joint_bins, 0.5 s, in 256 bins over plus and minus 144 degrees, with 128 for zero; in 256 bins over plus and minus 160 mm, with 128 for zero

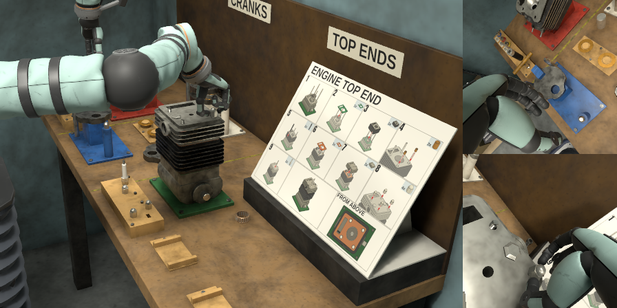R joints 93 50 -78 89 85 -75 80, 616 -109 995, -1 -1 -100, 99 14 -1, 12, tips 14 22 90, 16 56 92, 6 37 56. L joints 119 73 -104 112 -107 104 -67, 455 230 1047, -1 -42 -91, 0 -91 42, 32, tips 13 -16 105, 20 -61 105, 5 -62 105. Torso joints 239. Base. Camera 96 -1165 1477, 42 79 -44, 89 -46 2

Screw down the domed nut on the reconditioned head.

121 125 142 112 159 129 55 21 128 131 128 127 125 128 128 128 131 128 128 128 128 128 128 128 103 128 128 128 128 128 128 128 128 128 128 128 128 128
